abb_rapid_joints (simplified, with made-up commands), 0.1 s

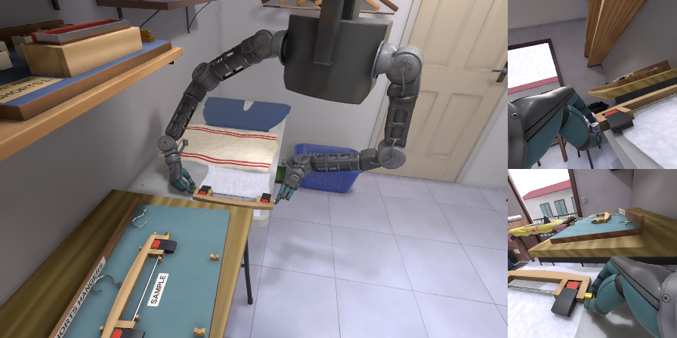R joints 8 62 -45 72 143 -45 -55, 402 -374 756, -22 63 -74, 95 32 -1, 3, tips 15 34 125, 16 60 126, 7 45 63, -10 43 56. L joints -5 14 -80 86 -83 -79 126, 273 -42 751, 66 -18 -73, -75 -27 -61, 11, tips 15 -28 124, 15 -66 126, 7 -42 71, -10 -40 66. Torso joints 416. Base. Camera 1095 288 1500, -73 -39 -56, -50 87 4
T_ROB_R: MoveAbsJ [8.1,62.3,-45.0,71.9,143.3,-44.9,-55.3], v10, fine, tool0;
T_ROB_R: g_MoveTo 3.2;
T_ROB_R: Set_thumb [15.2,34.4,124.7];
T_ROB_R: Set_index [15.7,59.7,125.5];
T_ROB_R: Set_middle [6.8,45.4,62.7];
T_ROB_R: Set_ring [-10.1,43.3,55.6];
T_ROB_L: MoveAbsJ [-4.7,14.4,-80.4,86.2,-82.6,-78.8,125.6], v10, fine, tool0;
T_ROB_L: g_MoveTo 10.7;
T_ROB_L: Set_thumb [15.2,-28.0,124.2];
T_ROB_L: Set_index [15.2,-65.6,125.7];
T_ROB_L: Set_middle [6.8,-41.7,71.5];
T_ROB_L: Set_ring [-9.9,-40.3,65.8];
Set_torso [415.8];
Set_base [0.0,0.0,0.0];

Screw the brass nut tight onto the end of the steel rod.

T_ROB_R: MoveAbsJ [8.1,62.4,-45.0,71.9,143.3,-44.8,-55.4], v10, fine, tool0;
T_ROB_R: g_MoveTo 0.0;
T_ROB_R: Set_thumb [16.9,45.5,121.6];
T_ROB_R: Set_index [17.1,48.3,122.1];
T_ROB_R: Set_middle [6.8,45.5,62.8];
T_ROB_R: Set_ring [-10.0,43.3,55.5];
T_ROB_L: MoveAbsJ [-9.0,18.2,-69.6,102.6,-56.7,-67.6,112.7], v800, fine, tool0;
T_ROB_L: g_MoveTo 10.4;
T_ROB_L: Set_thumb [15.2,-27.3,124.2];
T_ROB_L: Set_index [15.0,-64.5,125.6];
T_ROB_L: Set_middle [6.4,-42.2,72.4];
T_ROB_L: Set_ring [-9.9,-40.3,66.0];
Set_base [-0.1,0.0,0.0];
